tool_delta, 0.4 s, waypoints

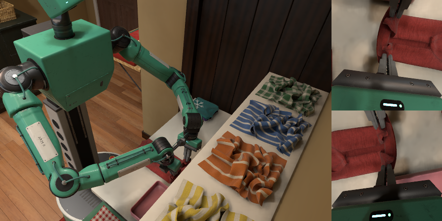R 59 955 665, 25 96 13, 78 -12 -62, 3. L 128 958 749, -7 96 -28, -78 12 62, 3. Base. Camera 1812, 2 66 75, 100 -3 0

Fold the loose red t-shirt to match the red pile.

R509474468500500500502 L509526468500500500502 B500500500
